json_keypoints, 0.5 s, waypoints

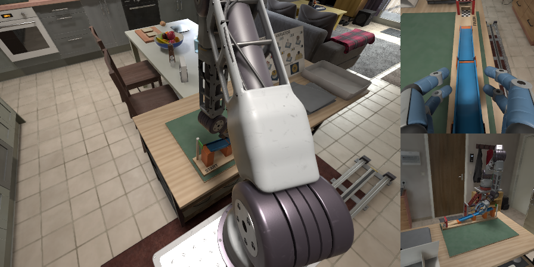R 524 -291 119, 0 -70 -72, -100 0 1, 60, tips 18 -38 146, 18 38 146, -18 37 146, -18 -37 146. Base. Head -31 49. Camera 165 150 744, 56 -34 -76, -52 -85 0
{"arm": {"points": [524.3, -207.1, 205.0, 564.1, -290.5, 118.5, 483.7, -290.6, 119.0], "thumb": [18.2, -38.4, 146.3], "index": [18.4, 37.9, 146.5], "middle": [-18.4, 37.5, 146.5], "ring": [-18.4, -37.3, 146.2]}, "base": [0.0, 0.0, 0.000], "head": [-0.546, 0.861]}

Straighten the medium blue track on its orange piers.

{"arm": {"points": [524.3, -203.5, 260.1, 564.3, -286.9, 173.6, 483.5, -287.1, 174.1], "thumb": [18.2, -38.7, 146.3], "index": [18.4, 38.3, 146.5], "middle": [-18.4, 37.9, 146.5], "ring": [-18.4, -37.6, 146.3]}, "base": [0.0, -0.2, 0.000], "head": [-0.543, 0.862]}
